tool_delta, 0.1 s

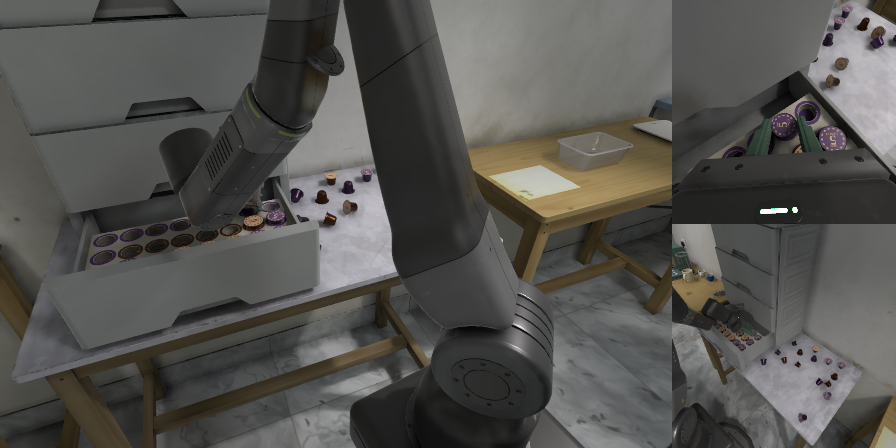R -179 402 652, 10 73 67, 99 0 -15, 36. Base. Camera 536, 0 57 82, 100 1 0

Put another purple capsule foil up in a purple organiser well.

R500500500500500500515 B500500500
